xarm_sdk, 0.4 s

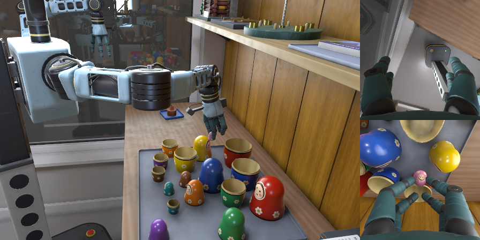R 515 -380 148, 22 -9 -97, 36 93 0, 17, tips 19 -16 131, 19 17 131, -19 11 129, -19 -11 129. L 363 326 336, 0 0 -100, 0 -100 0, 112, tips 19 66 131, 19 -66 131, -19 -66 131, -19 66 131. Base. Camera -102 -1002 588, 53 74 -41, 82 -58 2
right.set_servo_cartesian([515.3, -379.9, 147.8, -179.9, 14.0, 158.9])
right.set_gripper_position(130)
right.move_thumb(18.6, -16.0, 130.9)
right.move_index(18.6, 17.2, 131.0)
right.move_middle(-18.6, 10.7, 129.1)
right.move_ring(-18.6, -10.7, 129.1)
left.set_servo_cartesian([363.1, 326.3, 336.5, -180.0, 0.1, 0.0])
left.set_gripper_position(850)
left.move_thumb(18.6, 66.1, 131.1)
left.move_index(18.6, -66.1, 131.0)
left.move_middle(-18.6, -66.2, 131.0)
left.move_ring(-18.6, 66.1, 131.0)
base.move(0.0, 0.0, 0.0)

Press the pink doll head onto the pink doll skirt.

right.set_servo_cartesian([568.1, -360.5, 145.2, -180.1, 14.4, 178.9])
right.set_gripper_position(17)
right.move_thumb(18.6, -11.9, 129.8)
right.move_index(18.6, 10.9, 128.3)
right.move_middle(-18.6, 10.9, 128.9)
right.move_ring(-18.6, -10.9, 128.9)
left.set_servo_cartesian([363.1, 326.2, 336.4, -180.0, 0.2, 0.0])
base.move(0.0, -0.1, 0.0)
